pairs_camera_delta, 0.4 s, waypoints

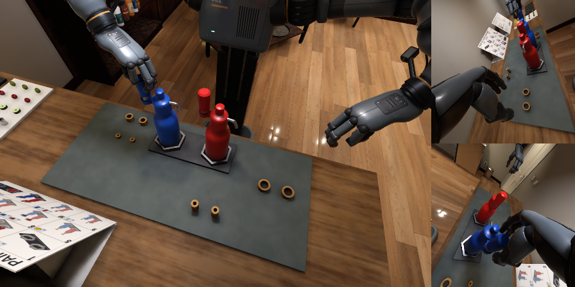R -206 -174 589, -7 57 82, 81 51 -28, 49, tips 16 14 123, 26 79 125, 6 79 125, -13 40 67. L 302 -18 502, -4 56 83, 97 -18 17, 48, tips 17 -15 124, 26 -79 124, 6 -79 125, -13 -40 66. Base. Camera 704, 4 -55 -83

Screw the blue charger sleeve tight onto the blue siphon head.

R: position x=+2 y=+0 z=-1 rotation rx=+2.6 ry=-24.3 rz=-37.5 grip=+1 thumb thumb_x=+0 thumb_y=+0 thumb_z=+0 index index_x=+0 index_y=+1 index_z=+0 middle middle_x=+0 middle_y=+0 middle_z=+0 ring ring_x=+0 ring_y=+0 ring_z=-1 | L: position x=+0 y=+1 z=+0 rotation rx=+0.1 ry=+0.0 rz=+0.0 grip=-1 thumb thumb_x=+0 thumb_y=+0 thumb_z=+0 index index_x=+0 index_y=+0 index_z=+0 middle middle_x=+0 middle_y=-1 middle_z=+0 ring ring_x=+0 ring_y=+0 ring_z=+0 | base forward=+0 left=+0 turn_left=+0.0
